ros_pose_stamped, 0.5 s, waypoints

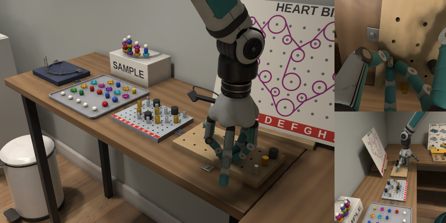R 605 -212 840, 0 0 -100, 72 -70 0, 16, tips 0 -16 147, 110 -36 132, 9 13 146, -9 13 147, -112 -37 129. Base. Camera 53 -538 1280, 64 60 -47, 68 -73 -1
pose: {position: {x: 0.6051, y: -0.2120, z: 0.8399}, orientation: {x: -0.922, y: -0.388, z: -0.002, w: 0.001}}
gripper: {position: 0.0160}
thumb: {thumb_x: 0.0000, thumb_y: -0.0158, thumb_z: 0.1468}
index: {index_x: 0.1098, index_y: -0.0358, index_z: 0.1321}
middle: {middle_x: 0.0091, middle_y: 0.0131, middle_z: 0.1464}
ring: {ring_x: -0.0095, ring_y: 0.0132, ring_z: 0.1471}
little: {little_x: -0.1125, little_y: -0.0365, little_z: 0.1292}
base: {forward: 0.0000, left: 0.0000, turn_left: 0.000}

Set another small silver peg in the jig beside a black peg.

gripper: {position: 0.0000}
thumb: {thumb_x: 0.0000, thumb_y: -0.0102, thumb_z: 0.1471}
index: {index_x: 0.1129, index_y: -0.0365, index_z: 0.1288}
middle: {middle_x: 0.0049, middle_y: 0.0065, middle_z: 0.1466}
ring: {ring_x: -0.0051, ring_y: 0.0072, ring_z: 0.1475}
little: {little_x: -0.1118, little_y: -0.0363, little_z: 0.1296}
base: {forward: -0.0001, left: 0.0000, turn_left: 0.000}
